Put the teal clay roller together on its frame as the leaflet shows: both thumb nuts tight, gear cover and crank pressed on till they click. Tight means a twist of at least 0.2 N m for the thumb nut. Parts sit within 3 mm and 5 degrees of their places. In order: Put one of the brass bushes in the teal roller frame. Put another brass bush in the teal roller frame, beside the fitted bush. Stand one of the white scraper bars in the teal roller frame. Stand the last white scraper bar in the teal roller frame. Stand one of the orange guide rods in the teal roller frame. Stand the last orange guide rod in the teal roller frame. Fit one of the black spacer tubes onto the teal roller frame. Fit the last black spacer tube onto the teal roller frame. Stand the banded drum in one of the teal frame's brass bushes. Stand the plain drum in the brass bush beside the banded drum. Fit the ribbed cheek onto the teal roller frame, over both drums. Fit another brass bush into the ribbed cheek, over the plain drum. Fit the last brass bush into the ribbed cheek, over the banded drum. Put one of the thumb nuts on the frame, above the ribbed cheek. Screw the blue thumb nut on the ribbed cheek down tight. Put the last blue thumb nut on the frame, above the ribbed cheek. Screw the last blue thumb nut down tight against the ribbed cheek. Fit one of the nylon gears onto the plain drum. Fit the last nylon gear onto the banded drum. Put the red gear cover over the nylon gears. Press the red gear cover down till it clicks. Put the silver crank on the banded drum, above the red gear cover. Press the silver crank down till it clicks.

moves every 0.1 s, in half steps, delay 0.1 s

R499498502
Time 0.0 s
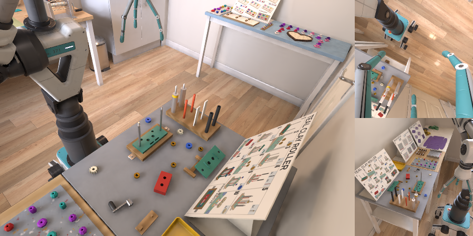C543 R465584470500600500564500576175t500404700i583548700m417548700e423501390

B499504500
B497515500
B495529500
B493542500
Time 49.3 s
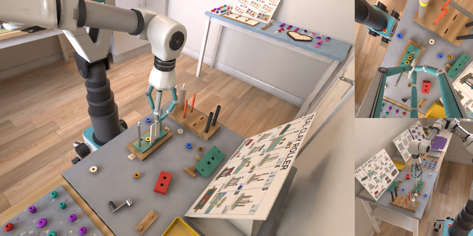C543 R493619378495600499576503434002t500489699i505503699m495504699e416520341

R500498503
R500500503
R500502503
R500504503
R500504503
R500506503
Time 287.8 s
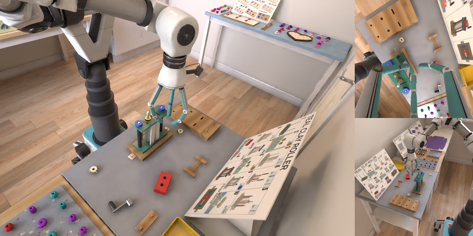C543 R504614373499600500499500400033t500477699i520511700m480511699e420512347

R549554558498452499500
R544558564498452499500
R537568572501452498500
R533578576501454498500e565548519
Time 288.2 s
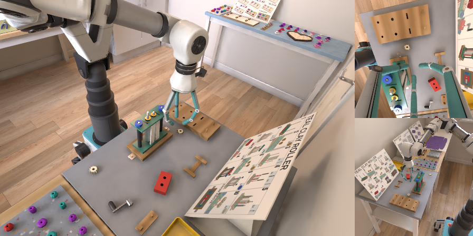C543 R512625384499600500528500404033t500477699i520511700m480511699e432518350

R528592577501456498500e565552522
R523596567500462500500
R514588550500474500500
R507568529500486497500
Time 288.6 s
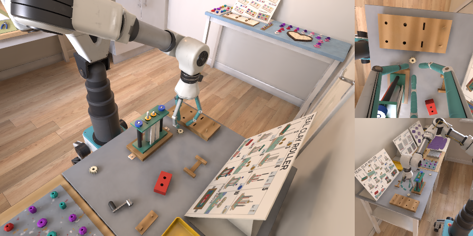C543 R516640393498600500546501411033t500477699i520511700m480511699e443527354

R503540513500494497500
R499516504
hold
hold
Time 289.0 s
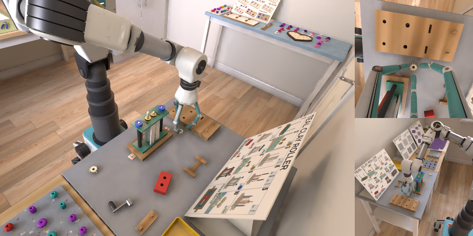C543 R516645395500600500548500412033t500477699i520511700m480511699e445530354

R499514502t500498500i502501500m498501500
R499530502t500497500i503502500m497502500
R499536502t500497500
R499528502e504516498
R499516502e501508498
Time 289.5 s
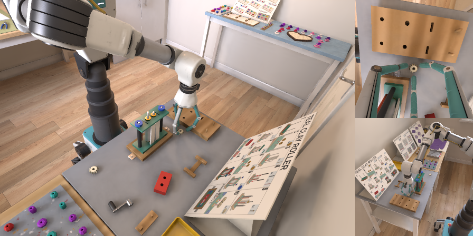C543 R516649395500600500548500412039t500474699i523513700m477513699e446533354

Re502502501
hold
hold
hold
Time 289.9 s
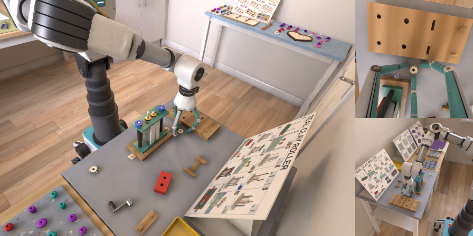C543 R516651395500600500548500412040t500474699i523513700m477513699e446533355

hold
hold
Rt500502500i498499500m502499500
Rt500505500i496498500m504497500
hold
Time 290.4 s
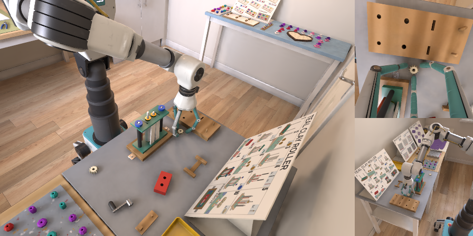C543 R516651395500600500548500412037t500475699i522512699m478513699e446533355

Rt500505500i496498500m504498500
Rt500505500i496498500m504498500
Rt500505500i496498500m504498500
Rt500499500i496498500m500499500
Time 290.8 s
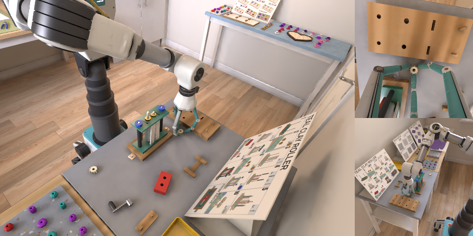C543 R516651394500600500548500412026t500481700i517510700m483510700e446533355

Rt500503499i496498499m504498499
Rt500507498i492495497m509495497
Rt500508498
R497494503
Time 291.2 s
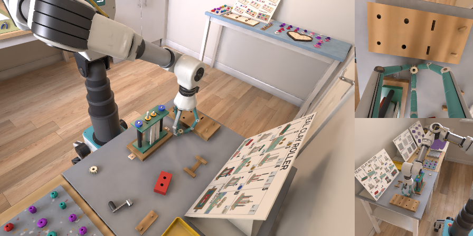C543 R516651394500600500548500412024t500482699i516509699m484510699e446533355

R499470504m508495497
R500438503
R499404502
R496380499500498500500e468436498
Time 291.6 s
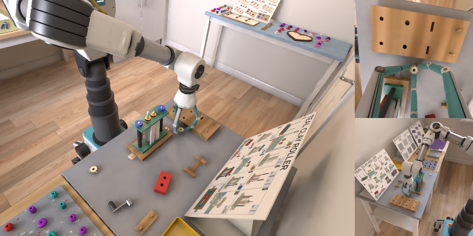C543 R516645395500600500548500412023t500482699i516509699m484509699e444529354

R487368497502492501500e457432493
R477364494502486501500e449430492
R460372486500474500500
R446386477499464502500
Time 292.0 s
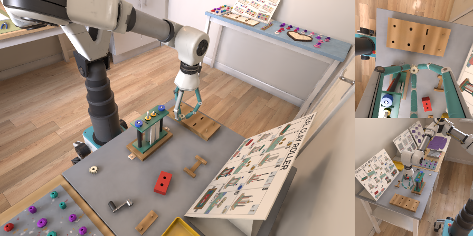C543 R513623393500600500553500415023t500482699i516509699m484509699e435517352

R435410473499458502500
R430432469500454503500
R427456469500454503500
R427474469500452500500
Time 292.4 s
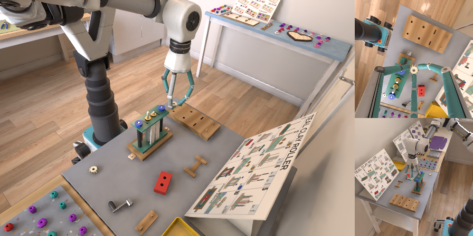C543 R501607387500600500575500434023t500482699i516509699m484509699e421513347

R430492472500454500500e428508468
R436504474499458502500
R453514482499468502500
R470522489499480502500
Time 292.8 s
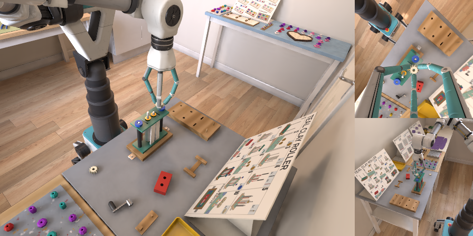C543 R490607382500600500589500454023t500482699i516509699m484509699e410514342

R487518497
Ri492495497m507494498
R497502503
hold
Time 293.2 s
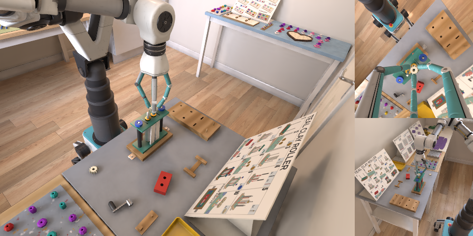C543 R488610382500600500591500458023t500482699i516509699m484509699e409516341

hold
hold
R500500503500504500500
R500500503499508502500
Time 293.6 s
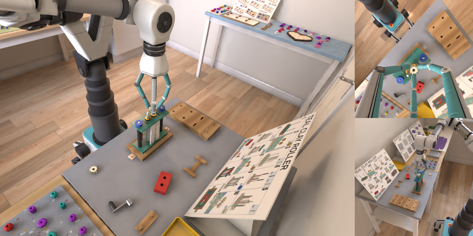C543 R488610382500600500590500457023t500482699i516509699m484509699e409516341

R500502503499510502500i494494498m508495497
R501502506499510502500
R499502504500512500500
R499502504498512499500
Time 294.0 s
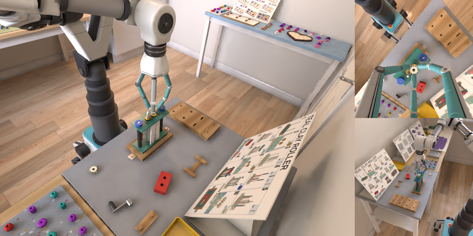C543 R488611382499600500587501451023t500482699i516509699m484509699e410515341

hold
hold
hold
hold
R500498503500496500500i492495497m506495498
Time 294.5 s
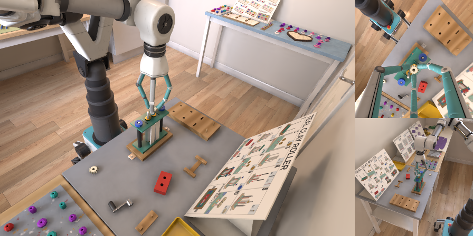C543 R488611382500600499586500449023t500482699i516509699m484509699e410515341

R500498503502494501500
R500498503502490501500
R499498502503490500500
R499498502501490498500
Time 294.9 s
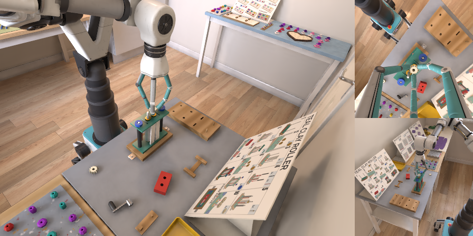C543 R488611382499600500588501452023t500482699i516509699m484509699e409516341

R499498502501492498500
R500498503500494500500
hold
hold
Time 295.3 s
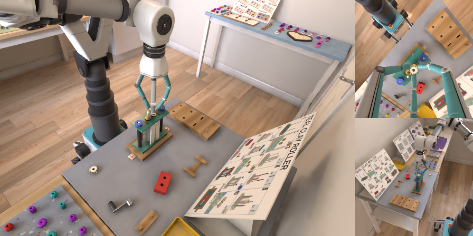C543 R488611382500600501590501457023t500482699i516509699m484509699e409517340

hold
R499498504500498500500
R499498504497496500500
R499500504
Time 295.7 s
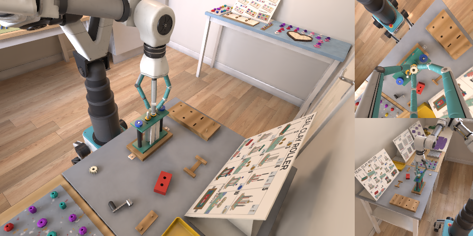C543 R488611382499600500591501458023t500482699i516509699m484509699e409517340

R500502503
R499504502
R499504502
R500504503
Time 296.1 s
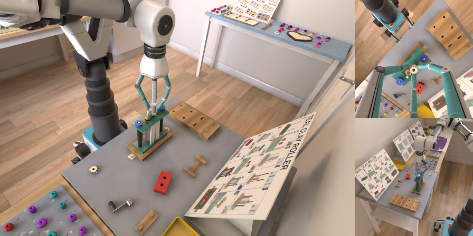C543 R488612382499600500591500458023t500482699i516509699m484509699e410517340

R500506503
hold
hold
hold
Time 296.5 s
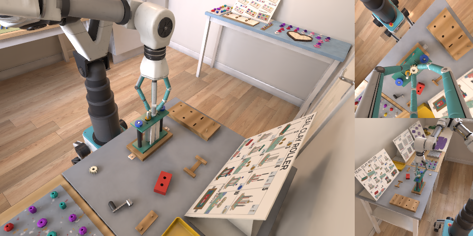C543 R488613382499600500591500458023t500482699i516509699m484509699e410517340

hold
R499504504e498516496
R500510503499500502500e503516497
hold
R500502503
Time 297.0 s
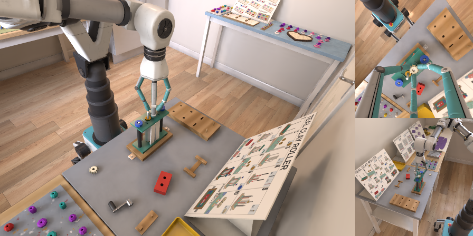C543 R488615381499600499591501458023t500482699i516509699m484509699e410519340

hold
hold
hold
Rt500505498i495496498m505496498
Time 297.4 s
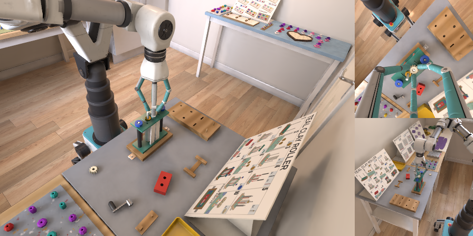C543 R488615382499600499591501458023t500482699i516509699m484509699e411519340

Rt500502499i498499499m502499499
Rt500499500i501500500m499500500
Rt500499500i501501500m499501500
Rt500498500i501501500m498501500
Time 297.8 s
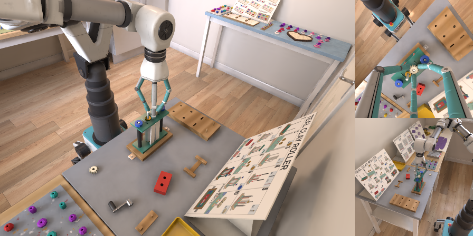C543 R488615382499600499591501458026t500481699i517510699m483510699e411519340

Rt500498500i502501500m498501500
Rt500497500i502501500m498501500
hold
R500494503i501501500
R500470503t500499500
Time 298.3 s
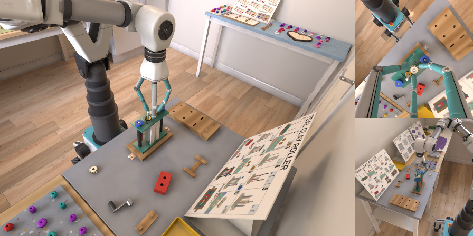C543 R488615382499600499591501458032t500477699i519511699m481511699e411519340

R499444502m499500500
R491432495500502500500
R477436487500506500500
R451460462500514500500e428492488
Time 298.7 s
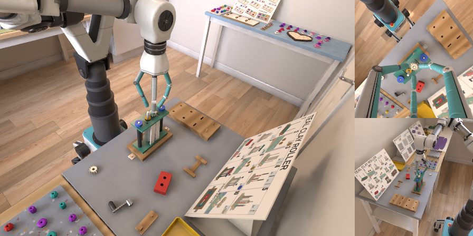C543 R486605381499600499590501457033t500477699i520512699m480511699e407516340

R424486441500522500500e395508477
R404512427500526500500e379528471
R398530422500528500500e373544472
R400546424500528500500e375558476
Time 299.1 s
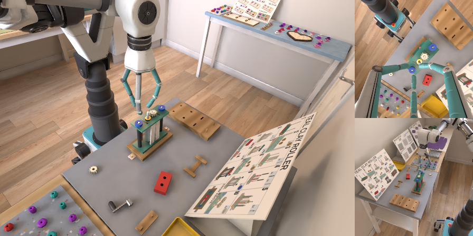C543 R474604371500600500585500447033t500477699i520512699m480511699e388519336

R403556426500526500500e382564484
R407564430500526500500e387568490
R411570432500524500500
R417582438500524500500
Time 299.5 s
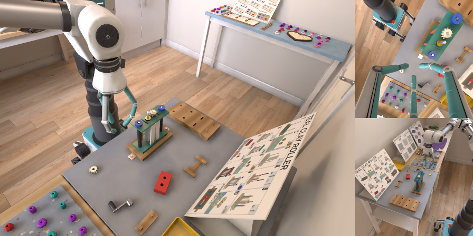C543 R457614357500600501575500434034t500477699i520512699m480511699e367530334

R423592443499522502500
R434604451499518502500
R446608461499514502500
R465598477498510499500e465560502
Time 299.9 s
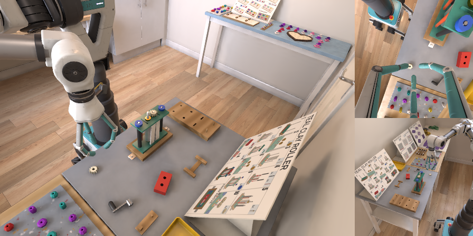C543 R443634346500600501565501424034t500477699i520512699m480511699e355542335

R480580489
R491550498
hold
hold
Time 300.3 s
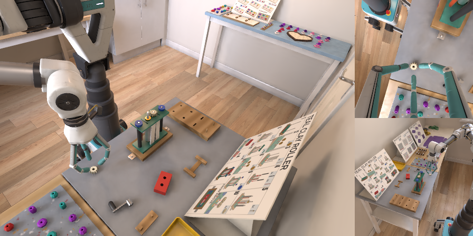C543 R441644345500600501564501423034t500477699i520512699m480511699e353548335

hold
hold
R500514503t500497500i503501500m498502500
R499530502499502502500
